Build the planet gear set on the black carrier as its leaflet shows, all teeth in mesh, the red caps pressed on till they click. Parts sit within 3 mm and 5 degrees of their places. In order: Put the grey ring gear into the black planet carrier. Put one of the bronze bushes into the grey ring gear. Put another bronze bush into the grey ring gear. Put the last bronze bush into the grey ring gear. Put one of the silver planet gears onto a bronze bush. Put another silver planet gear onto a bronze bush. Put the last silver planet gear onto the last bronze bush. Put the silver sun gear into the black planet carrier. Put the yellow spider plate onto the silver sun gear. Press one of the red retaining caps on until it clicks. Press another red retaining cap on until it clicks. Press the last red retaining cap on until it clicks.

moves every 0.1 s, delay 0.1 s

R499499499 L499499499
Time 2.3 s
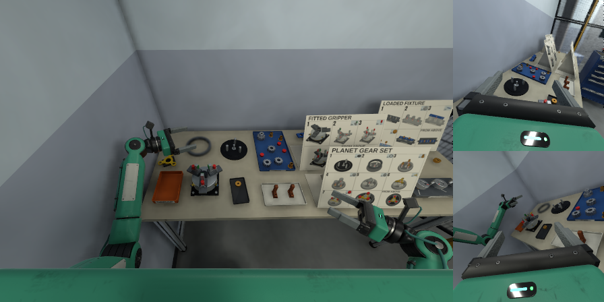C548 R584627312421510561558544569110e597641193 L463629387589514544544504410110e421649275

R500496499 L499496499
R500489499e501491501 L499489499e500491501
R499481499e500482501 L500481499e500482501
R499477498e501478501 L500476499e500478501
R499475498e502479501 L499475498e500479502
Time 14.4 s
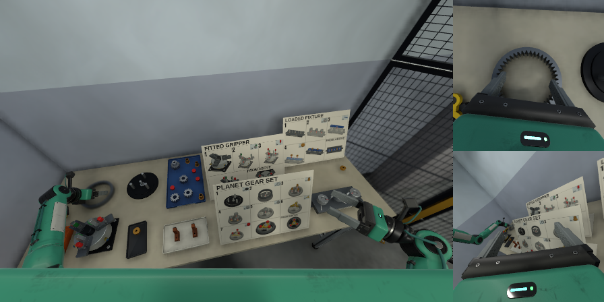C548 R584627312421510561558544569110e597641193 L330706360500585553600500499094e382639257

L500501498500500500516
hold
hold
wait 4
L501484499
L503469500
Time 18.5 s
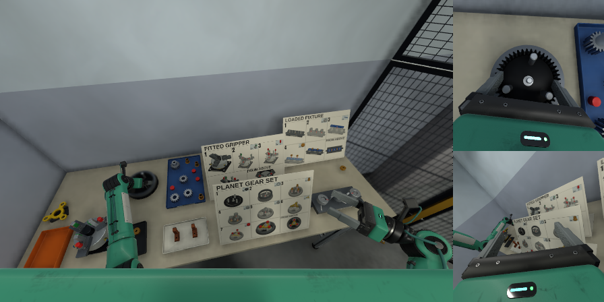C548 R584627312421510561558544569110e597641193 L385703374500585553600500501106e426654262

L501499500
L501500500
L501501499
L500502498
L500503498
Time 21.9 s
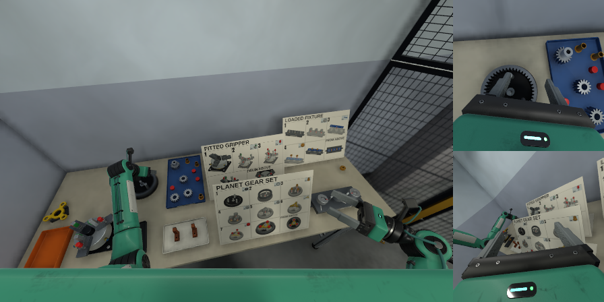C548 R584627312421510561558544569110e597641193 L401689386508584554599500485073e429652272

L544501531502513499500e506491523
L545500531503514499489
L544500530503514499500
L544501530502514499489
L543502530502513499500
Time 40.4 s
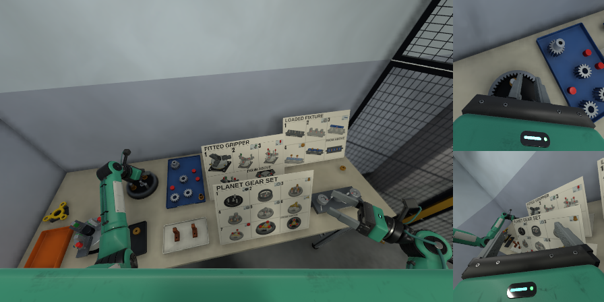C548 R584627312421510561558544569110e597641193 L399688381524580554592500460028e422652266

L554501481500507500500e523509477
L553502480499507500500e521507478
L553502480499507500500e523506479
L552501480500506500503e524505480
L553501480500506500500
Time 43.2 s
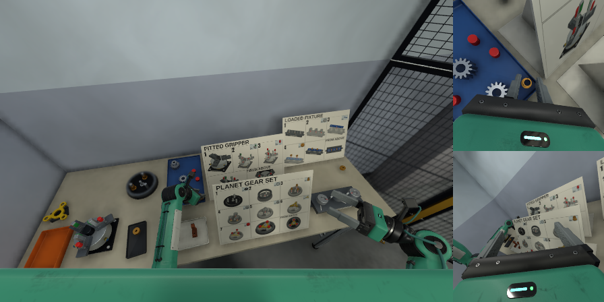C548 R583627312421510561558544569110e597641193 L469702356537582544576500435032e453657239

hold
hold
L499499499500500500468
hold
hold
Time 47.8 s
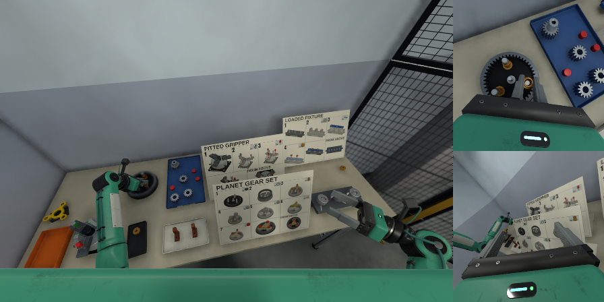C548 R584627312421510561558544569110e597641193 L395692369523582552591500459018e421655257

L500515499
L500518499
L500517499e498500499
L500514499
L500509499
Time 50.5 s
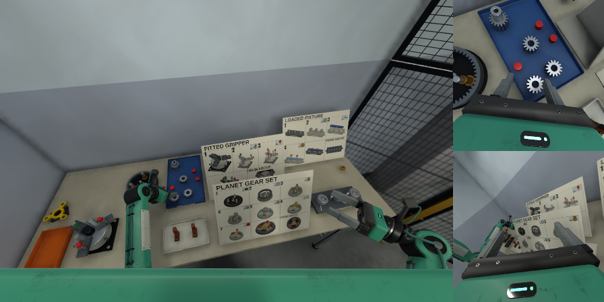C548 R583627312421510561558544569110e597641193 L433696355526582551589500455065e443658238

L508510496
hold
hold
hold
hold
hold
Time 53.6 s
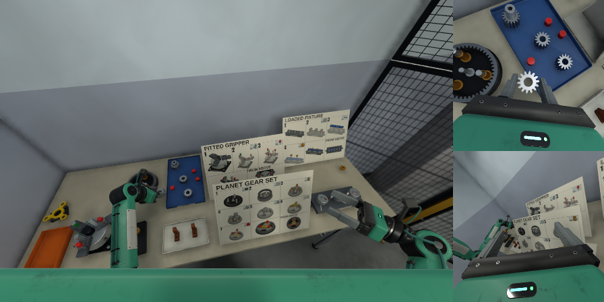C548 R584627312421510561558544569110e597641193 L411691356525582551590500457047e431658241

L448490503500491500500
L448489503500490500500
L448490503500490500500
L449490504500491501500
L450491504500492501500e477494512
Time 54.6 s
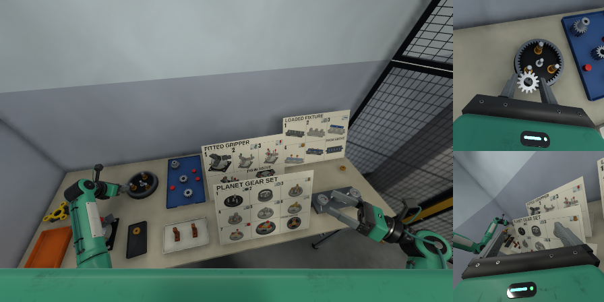C548 R584627312421510561558544569110e597641193 L373688359513583555598500478047e414654251

hold
hold
hold
L502500507501499500500
L504501516
L506501521500500500500
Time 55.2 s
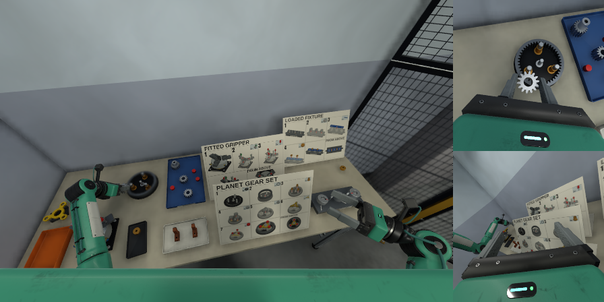C548 R584627312421510561558543569110e597641193 L374688362512582556598500479047e415654254

L505501520
L503505513
L501509505
L500510500
L500509499
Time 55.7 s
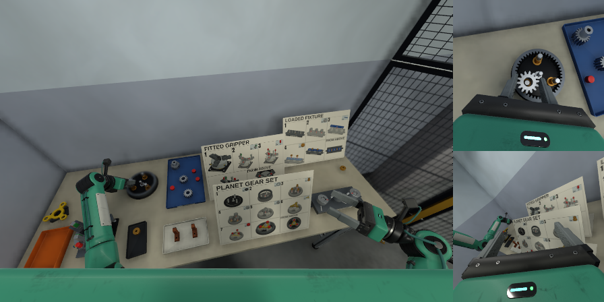C548 R584627312421510561558544569110e597641193 L375693369512582555598500478047e415653259

L501507500
L500504501
L499501499
L498500495
L500501496
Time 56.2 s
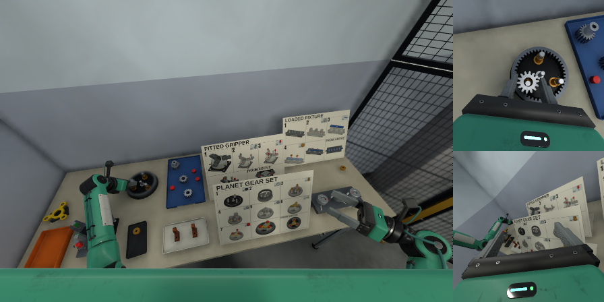C548 R584627312421510561558544569110e597641193 L375695369512582556598500478047e416653259

L503501499
L501502501
L498502501
L499502499
L501499497
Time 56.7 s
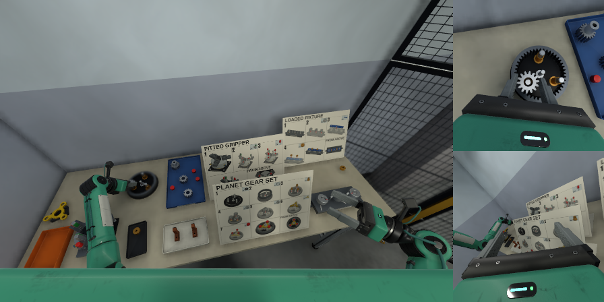C548 R584627312421510561558544569110e597641193 L375696369513582555598500478047e416653259

L501499497
L500500499
L500500500
hold
hold
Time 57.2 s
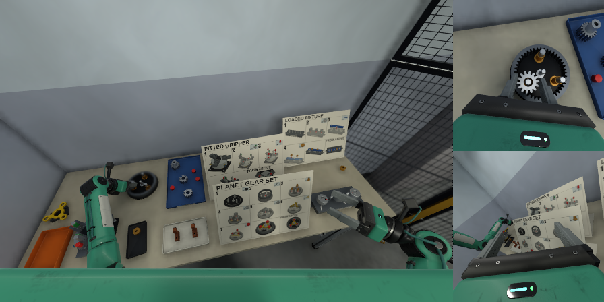C548 R584627312421510561558544569110e597641193 L375697369512582555598500478047e416653259

hold
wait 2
L500500499
L500501499
L500502499
L500503499
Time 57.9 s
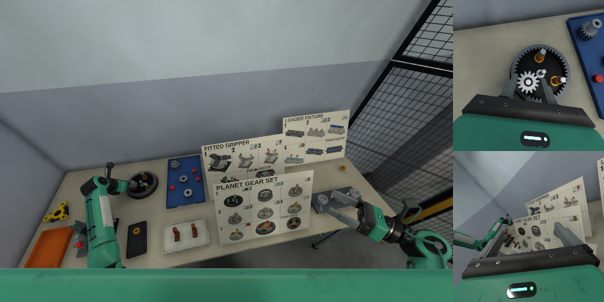C548 R584627312421510561558544569110e597641193 L375698369512582555598500478047e416653259

L500504499
L500504499
L500504499
L500504499
L501504499
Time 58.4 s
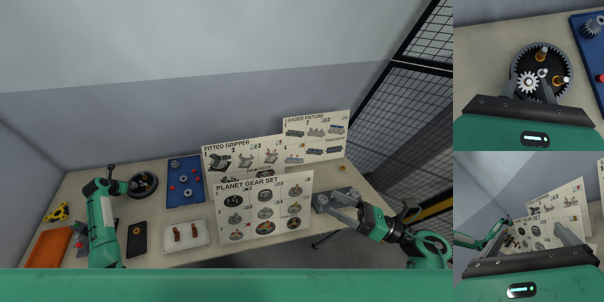C548 R584627312421510561558544569110e597641193 L375701369512582555598500478047e416653260

L501503499
L500502498
hold
hold
L500501499499500500510
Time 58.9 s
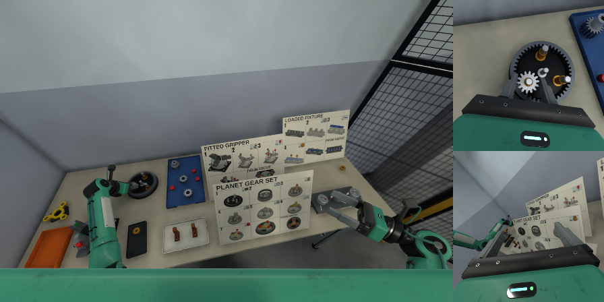C548 R584627312421510561558544569110e597641193 L375701369512582556598500478047e416653260

L500500499499500500506
hold
hold
hold
hold
L501487499
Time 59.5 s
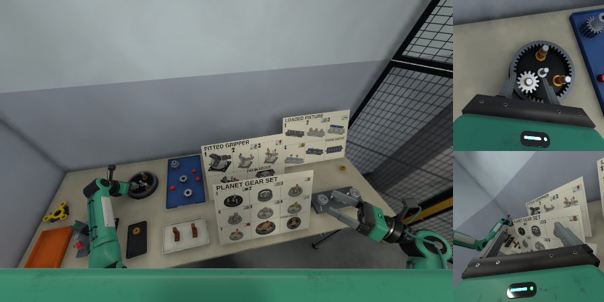C548 R584627312421510561558544569110e597641193 L375702369512582555598500479052e416653260

L503473499e497500497
L515467502501502500500
L529472505501504500503
L542485507500506500500
L548498509500507500500
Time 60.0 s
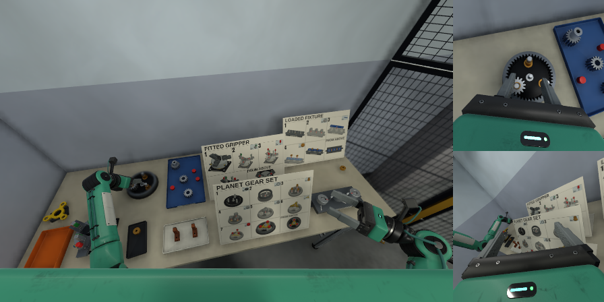C548 R584627312421510561558544569110e597641193 L390689372516582555596500472056e420654259

L550503510500508499500
L550504509501509499505e516502502
L550505508501509500500e516502501
L550505508500508500500e518501503
L550504509500508499500e518500505
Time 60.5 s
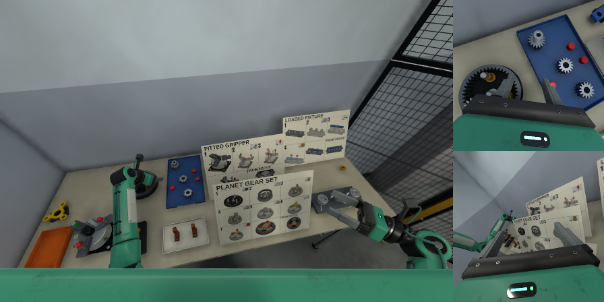C548 R584627312421510561558544569110e597641193 L415691376524582552591500459061e430655260

L550505509501508499504
L549505508501508500500
L547505508500508500500
L534510505500506500500
L520516502
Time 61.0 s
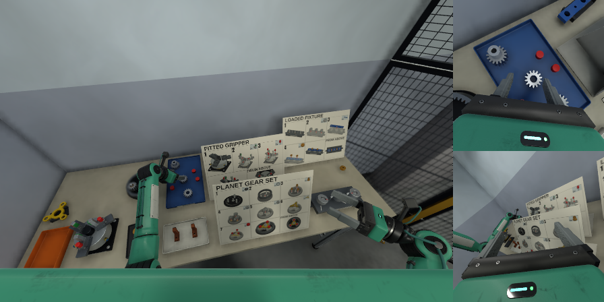C548 R583627312421510561558544569110e597641193 L440695381531582549584500446065e439655263

L508511501501501499500
hold
L499499499500500500500
hold
hold
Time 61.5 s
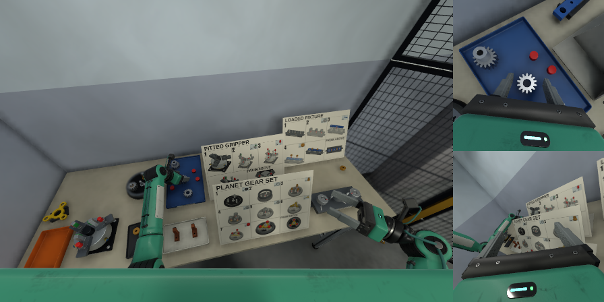C548 R583627312421510561558544569110e597641193 L442698381532581549584500445065e441655264

L498502499500493500495
L497506499500487500500
L499511499500490500500
L500512499501495500500e502500497
L499508499
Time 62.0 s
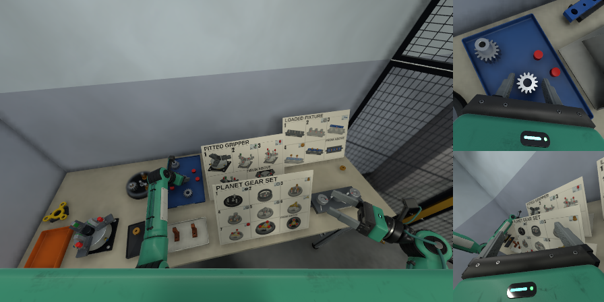C548 R583627312421510561558544569110e596641193 L442703382525581553591500458060e445655262

hold
L499500499
L499499499500500500460
L499499499500500500460
L499499499500500500460
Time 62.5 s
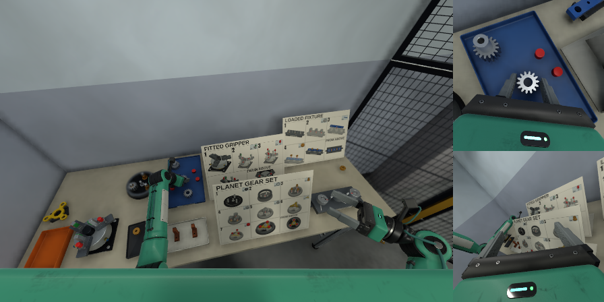C548 R583627312421510561558544569110e597641193 L442704381525581553591500458047e445655261

L499499499500500500490
L499499499500500500490
L500499499500500500490
hold
hold
L499499499
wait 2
L494487498
L486475498500499500500
L471474497500497500500
L457479495500495500500
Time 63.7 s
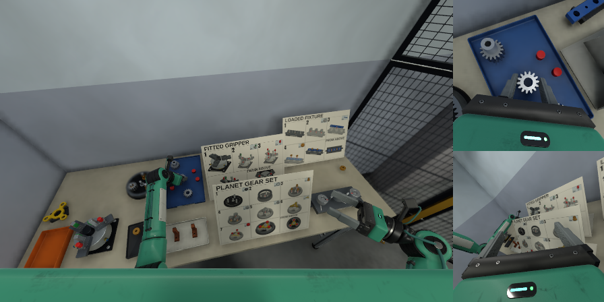C548 R583627312421510561558544569110e596641193 L435696381523581553592500460046e443655261

L450482494500494499500e479501500
L450484494500494500500e477500501
L450484494500494500500e478499501
L451483494501494500500e479498502
L451484494501494500500e478498503
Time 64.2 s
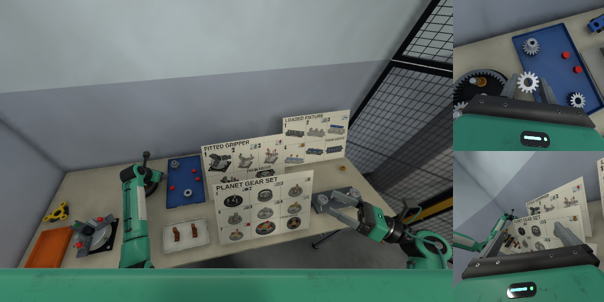C548 R584627312421510561558544569110e597641193 L411688378518581555595500470046e431655262

L451485494500494500500e477497504
L451487494500494500500e477496505
L453492495500494500500e479495505
L468506496
L485517497500499501500
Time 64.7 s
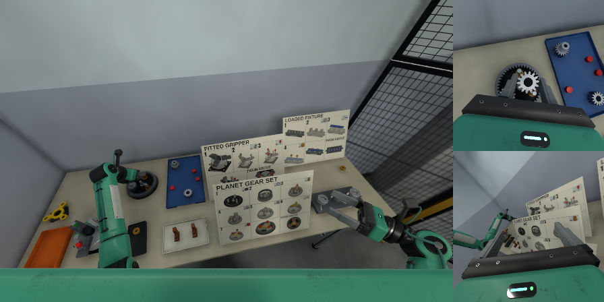C548 R584627312421510561558543569110e597641193 L385683376512581557598499480046e420653264

L496514498
hold
hold
hold
L501500507
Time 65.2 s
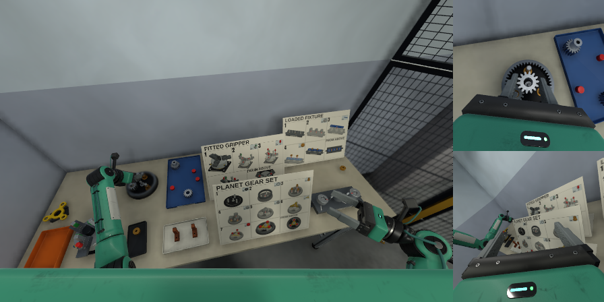C548 R584627312421510561558544569110e597641193 L383688376511581557598500480046e420653263

L503501517
L504501521
L504502520
L503505514
L502508505
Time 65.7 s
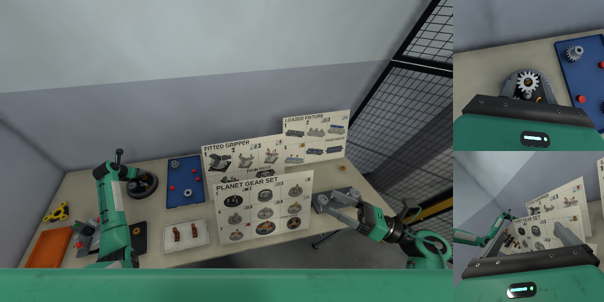C548 R584627312421510561558544568110e597641193 L385690385512581557598500480046e420650272

L500510500
L500510499
L500507500
L500504501
L499501499
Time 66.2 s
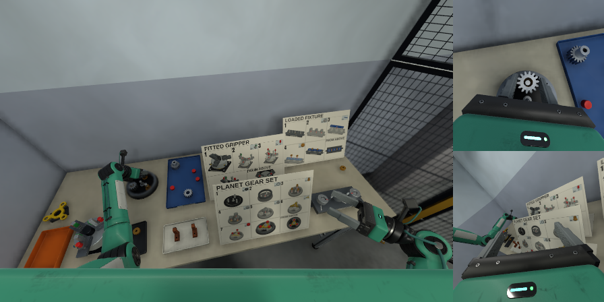C548 R584627312421510561558544569110e597641193 L385695386512581557598500480046e421650273

L498501495
L500501496
L503501499
L501502501
L498502501
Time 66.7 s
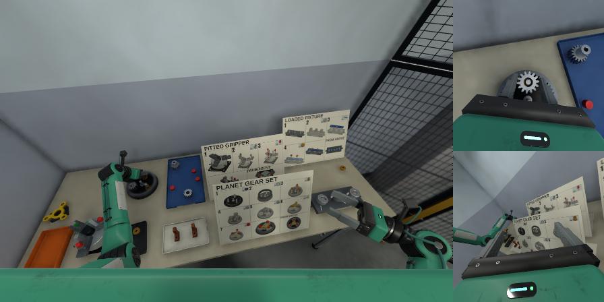C548 R584627312421510561558544569110e597641193 L385695386511581557598500480047e421650273

L499502498
L501499497
L501500497
L500500499
L500500500
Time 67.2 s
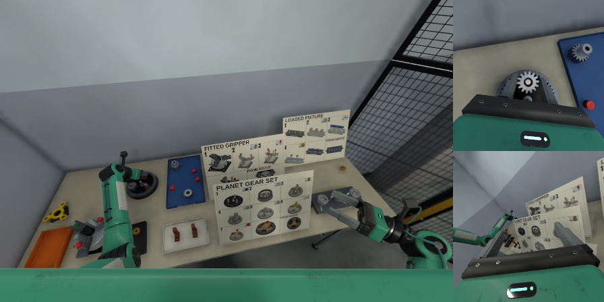C548 R584627312421510561558544569110e597641193 L385697386511581557598500480047e421650272

hold
hold
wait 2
L500499499
L500501499
L500503499
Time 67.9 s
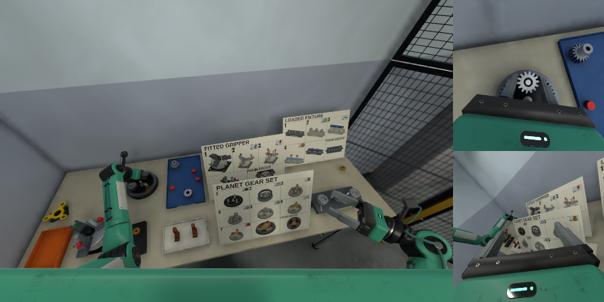C548 R584627312421510561558544569110e597641193 L385697386512581557598500480046e421650272

L500504499
L500504499
L500504499
L500504499
L500504499
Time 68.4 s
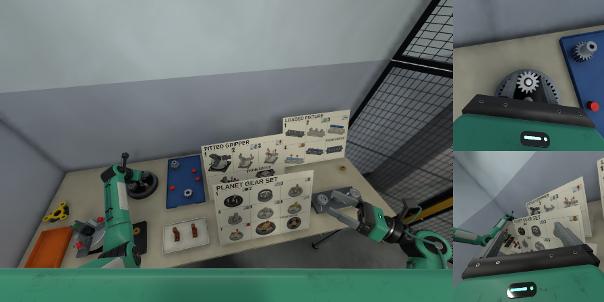C548 R584627312421510561558544569110e597641193 L385700386512581557598500480046e421650272

L500504498
L500503498
hold
hold
hold
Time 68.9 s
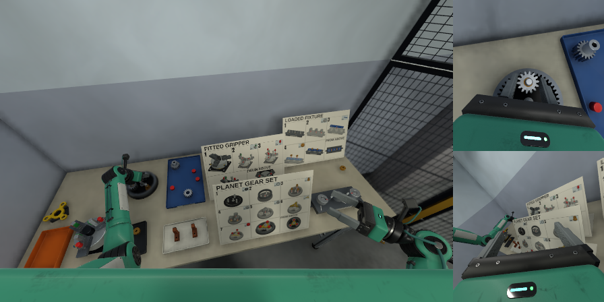C548 R584627312421510561558544569110e597641193 L385701386512581558598500480047e421650273

L500501499500500500510
L500500499500500500506
hold
hold
hold
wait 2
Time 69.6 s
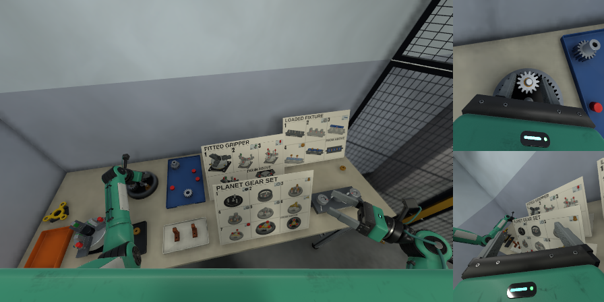C548 R584627312421510561558544569110e597641193 L385702386512581557598500480053e421650272

L500485499e496500498
L503472498
L516469492500502500500
L532474487500505500503
L543486483500507500500
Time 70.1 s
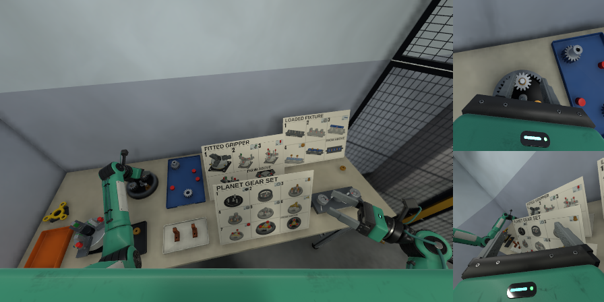C548 R584627312421510561558544569110e597641193 L392690383513581557597500477055e424652268

L548499481500509500500
L550505480499510500500e518508477
L550506480499509500504e517507478
L549506480500509499500
L550506479500510499503
